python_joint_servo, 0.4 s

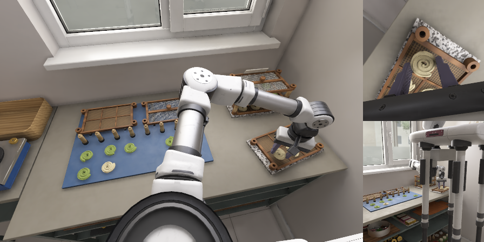R joints 13 95 101 98 86 78 -77, 486 -458 823, -1 0 -100, 55 83 0, 44. Torso joints 614. Base. Head -10 50. Camera 245 -14 1401, 63 -11 -77, -18 -98 0
arm.servo_j([0.234, 1.656, 1.768, 1.718, 1.505, 1.365, -1.349])
arm.gripper.move(0.044)
torso.move(0.614)
base.move(0.000, 0.000, 0.000)
head.move(-0.176, 0.878)

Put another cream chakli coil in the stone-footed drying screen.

arm.servo_j([0.262, 1.648, 1.771, 1.685, 1.511, 1.360, -1.346])
arm.gripper.move(0.043)
